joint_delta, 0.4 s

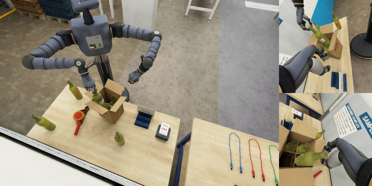R joints 98 40 -97 122 56 -75 67, 503 -94 471, 6 -12 -99, 94 33 2, 20, tips 14 28 124, 24 66 126, 6 61 125, -10 43 56, -22 42 51. L joints 90 58 -90 94 120 -74 -64, 504 238 463, 1 5 -100, 9 100 5, 23, tips 15 -28 124, 23 -65 126, 6 -66 125, -10 -40 66, -22 -40 59. Torso joints 858. Base. Camera 1161 73 1320, -52 17 -84, 29 96 1

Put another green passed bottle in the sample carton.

R486497489500478507510485t503526491i497482494m500492497r500500500l500500500 L500500500500500500500501t500500500i500500500r500500500l500500500 B500500500
